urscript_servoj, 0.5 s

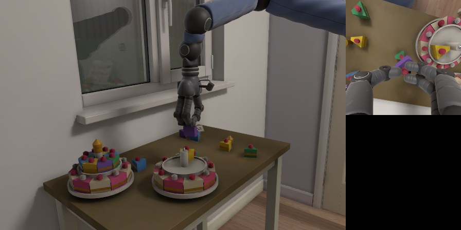R joints 116 33 -117 105 -71 18 90, 763 -167 151, 1 2 -100, 34 94 2, 5, tips 0 -15 158, 15 12 160, -15 13 160. Torso joints 592. Base. Camera 595 790 441, 23 -94 -25, -97 -23 -4
servoj([2.0331, 0.5776, -2.0506, 1.8354, -1.2418, 0.3079, 1.5674])
rq_move(247)
set_thumb([0.000, -0.015, 0.158])
set_index([0.015, 0.012, 0.160])
set_middle([-0.015, 0.013, 0.160])
set_torso([0.592])
set_base([0.000, 0.000, 0.0000])

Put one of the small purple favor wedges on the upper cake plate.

servoj([2.0011, 0.4004, -1.9905, 1.7107, -1.2477, 0.3516, 1.6641])
rq_move(255)
set_thumb([0.000, -0.011, 0.156])
set_index([0.015, 0.010, 0.159])
set_middle([-0.015, 0.009, 0.159])
set_base([0.000, 0.000, -0.0001])
